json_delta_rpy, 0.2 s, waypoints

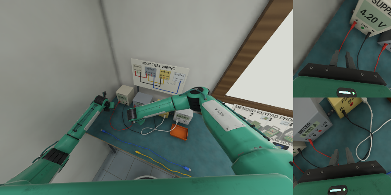R 577 28 92, 42 -20 -89, -72 -67 -19, 24. L 695 291 91, 42 -1 -91, -1 -100 1, 24. Base. Camera 138 -1 775, 71 -3 -71, -3 -100 0

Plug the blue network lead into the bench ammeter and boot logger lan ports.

{"right": {"position": {"x": -43.7, "y": -36.6, "z": -1.7}, "rotation": {"roll": -1.1, "pitch": 1.5, "yaw": -9.5}}, "left": {"position": {"x": -24.0, "y": 2.9, "z": -1.2}, "rotation": {"roll": 0.0, "pitch": 0.1, "yaw": 9.0}}, "base": {"forward": 0.1, "left": 0.0, "turn_left": 0.0}}
